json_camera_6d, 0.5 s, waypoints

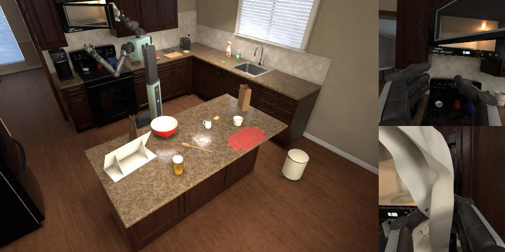R -1047 -1619 3194, -72 -53 45, 69 -44 58, 2, tips 0 -22 143, 23 -4 145, 0 -3 146, -23 -2 145. L -1322 -1047 2860, -59 -67 46, 79 -37 49, 46, tips 0 33 145, 23 -31 147, 0 -31 147, -23 -30 146. Base. Camera 2303, 0 -81 -59
{"right": {"position": [-1.047, -1.619, 3.194], "rotation": [0.111, -0.727, -0.678, 0.685, -0.438, 0.581], "gripper": 0.002, "thumb": [0.000, -0.022, 0.143], "index": [0.023, -0.004, 0.145], "middle": [0.000, -0.003, 0.146], "ring": [-0.023, -0.002, 0.145]}, "left": {"position": [-1.322, -1.047, 2.860], "rotation": [0.157, -0.649, -0.745, 0.793, -0.367, 0.486], "gripper": 0.046, "thumb": [0.000, 0.033, 0.145], "index": [0.023, -0.031, 0.147], "middle": [0.000, -0.031, 0.147], "ring": [-0.023, -0.030, 0.146]}, "base": [0.000, 0.000, 0.000]}

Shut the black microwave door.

{"right": {"position": [-1.049, -1.563, 3.275], "rotation": [0.131, -0.742, -0.658, 0.530, -0.508, 0.678], "gripper": 0.000, "thumb": [0.000, -0.013, 0.140], "index": [0.023, -0.008, 0.143], "middle": [0.000, -0.009, 0.143], "ring": [-0.023, -0.006, 0.143]}, "left": {"position": [-1.328, -1.114, 2.874], "rotation": [0.142, -0.622, -0.770, 0.856, -0.313, 0.411], "gripper": 0.030, "thumb": [0.000, 0.024, 0.144], "index": [0.023, -0.025, 0.146], "middle": [0.000, -0.025, 0.146], "ring": [-0.023, -0.025, 0.146]}, "base": [0.000, 0.000, 0.000]}
